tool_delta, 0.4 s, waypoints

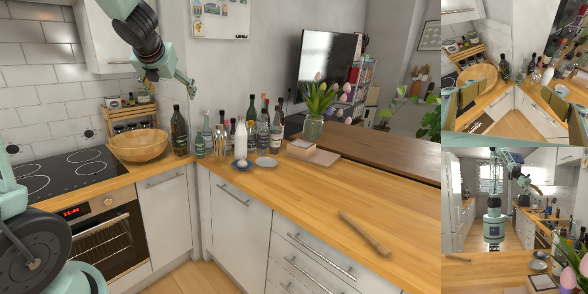R -196 145 889, 5 64 77, 98 11 -15, 154. Camera 1493, -1 40 92, 100 1 0

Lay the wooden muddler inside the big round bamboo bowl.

R465592491498499500490
